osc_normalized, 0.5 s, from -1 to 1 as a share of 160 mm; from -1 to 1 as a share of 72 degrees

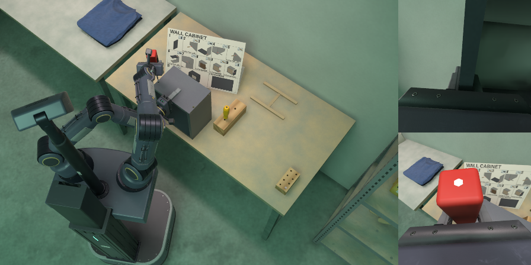R 527 -167 421, 78 7 -62, 10 -100 1, 42. L 479 -275 272, 86 -50 0, 0 0 -100, 16. Base. Camera -528 -621 1924, 44 11 -89, 17 -98 -4

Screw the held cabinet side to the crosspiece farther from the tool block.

[0.000, -0.006, -0.014, 0.000, 0.000, 0.000, 0.42, 0.000, 0.000, 0.000, 0.000, 0.000, 0.000, 1.00, 0.000, 0.000, 0.000]
